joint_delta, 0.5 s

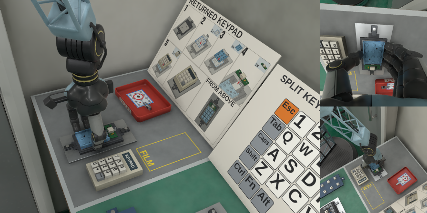R joints 20 35 23 121 -26 28 -39, 614 0 37, 1 2 -100, 46 89 2, 54, tips 0 -41 176, 30 37 178, 0 37 178, -30 37 178. Torso joints 473. Camera 178 -491 661, 65 42 -64, 57 -82 5

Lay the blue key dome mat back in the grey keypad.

R500500500500500500500511t500494500i500506500m500505500r500506500
